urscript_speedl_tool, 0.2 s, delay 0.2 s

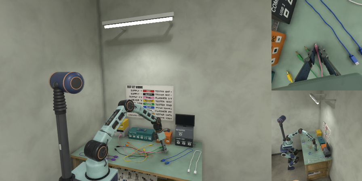R 235 746 1387, 28 96 6, 21 0 -98, 16. Base. Camera 1510, 0 15 99, 100 3 0

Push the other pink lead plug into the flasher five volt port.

speedl(in_tool([0.000, 0.000, 0.000, 0.00, 0.00, 0.00]), a=5)
rq_move(255)
set_base([0.000, 0.000, 0.00])
